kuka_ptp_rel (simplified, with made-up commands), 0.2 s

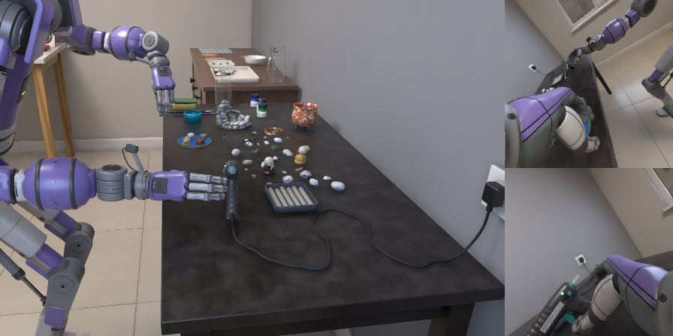R joints 8 17 2 109 -81 -18 162, 499 -293 71, 91 33 -26, 41 -85 34, 80, tips 15 -1 125, 22 94 125, 4 94 126, -12 95 121. L joints 33 68 -14 121 92 -66 -46, 376 236 94, 0 0 -100, -25 97 0, 33, tips 15 -23 124, 23 -71 125, 7 -71 125, -10 -40 66. Torso joints 392. Base. Camera 425 -1217 506, 16 91 -39, 99 -16 3

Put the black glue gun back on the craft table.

R: PTP_REL {A1 -5.99, A2 0.59, A3 1.34, A4 7.09, A5 4.36, A6 -1.02, A7 -3.89}
R: GRIP(80.6)
L: GRIP(32.8)
